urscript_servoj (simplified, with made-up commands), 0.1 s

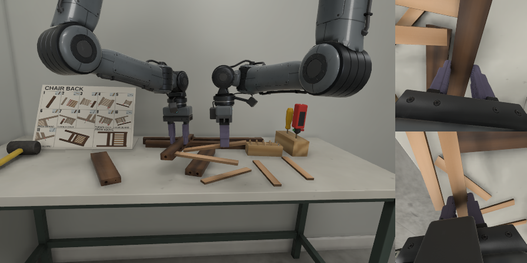R joints -12 5 -35 103 -60 -97 -2, 216 -32 128, -1 -8 -100, 99 11 -2, 25. L joints -27 5 -17 111 0 -83 18, 250 137 106, 0 -7 -100, 0 100 -7, 39. Torso joints 654. Base. Camera -519 -120 349, 94 23 -25, 25 -97 4
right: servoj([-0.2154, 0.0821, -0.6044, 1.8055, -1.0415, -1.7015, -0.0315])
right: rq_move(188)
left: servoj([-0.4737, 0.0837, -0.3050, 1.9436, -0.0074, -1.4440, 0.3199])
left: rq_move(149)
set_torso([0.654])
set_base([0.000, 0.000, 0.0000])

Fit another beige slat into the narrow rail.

right: servoj([-0.2112, 0.0816, -0.6111, 1.8007, -1.0389, -1.6998, -0.0264])
right: rq_move(255)
left: servoj([-0.4744, 0.0808, -0.3016, 1.9450, -0.0092, -1.4461, 0.3174])
left: rq_move(255)
set_base([0.000, 0.000, 0.0001])
